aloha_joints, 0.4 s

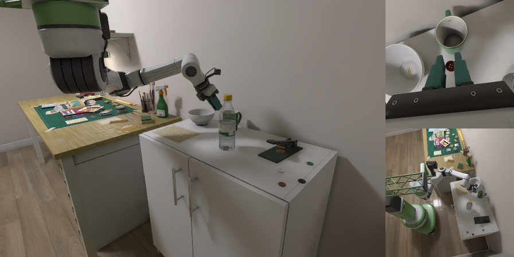R joints -63 76 78 108 -59 -75 144, 884 54 130, 59 -7 -80, -11 -99 0, 20. Torso joints 335. Camera 208 -642 370, 57 75 -34, 79 -62 -4
[-1.099, 1.323, 1.364, 1.887, -1.024, -1.316, 2.518, 0.22, 0.335]

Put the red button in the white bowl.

[-1.147, 1.320, 1.361, 1.687, -1.026, -1.327, 2.549, 0.00, 0.335]
